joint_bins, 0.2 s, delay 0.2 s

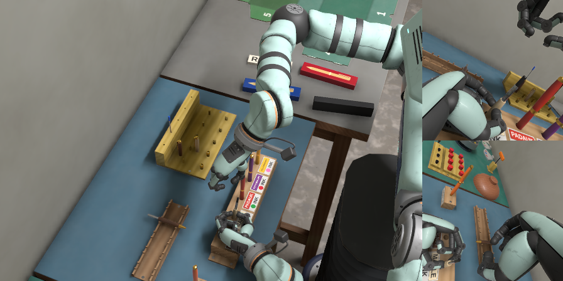R joints 103 27 -68 102 91 -88 84, 449 130 1014, 0 0 -100, 75 66 0, 6, tips 14 26 90, 15 53 92, 5 36 62. L joints 14 64 -33 132 4 -19 142, 431 129 912, 17 -96 -23, -98 -18 2, 0, tips 15 -30 90, 16 -48 91, 5 -37 54. Torso joints 204. Base. Camera 319 777 1999, 15 -60 -78, -97 -24 0

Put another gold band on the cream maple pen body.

128 128 128 128 128 128 128 26 128 126 131 127 131 132 128 128 132 128 128 128 128 128 128 128 0 128 128 128 128 128 128 128 128 128 128 128 128 128
